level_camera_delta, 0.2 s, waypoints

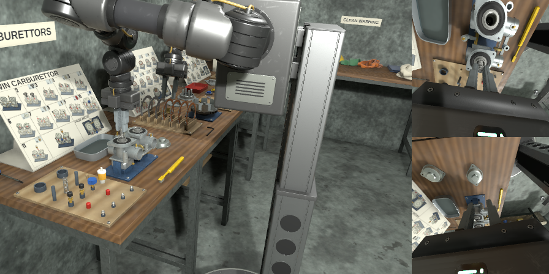R -118 378 1250, -8 94 -33, 97 0 -23, 28. L -241 417 1004, 0 100 0, 93 0 -36, 12. Base. Camera 1428, 3 40 92, 100 -6 0

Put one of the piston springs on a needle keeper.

R499500501500502500500 L500524500500499500488 B500500500
